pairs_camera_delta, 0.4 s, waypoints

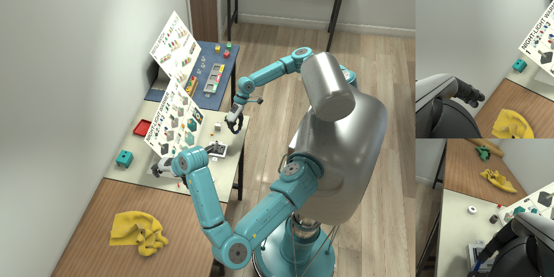R 137 -40 1704, 17 72 68, -76 53 -37, 8, tips 17 30 124, 16 60 125, 7 45 63. L -114 135 1186, 6 63 77, 87 35 -35, 96, tips 15 12 123, 21 -106 124, 4 -106 125. Base. Camera 1419, -6 -63 -77

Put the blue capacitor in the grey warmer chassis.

R: position x=-28 y=-7 z=-11 rotation rx=+1.0 ry=+7.7 rz=+9.9 grip=-8 thumb thumb_x=+0 thumb_y=+7 thumb_z=-2 index index_x=+1 index_y=-7 index_z=-2 middle middle_x=+0 middle_y=+0 middle_z=+0 | L: position x=+0 y=-1 z=+0 | base forward=+0 left=+0 turn_left=+0.0
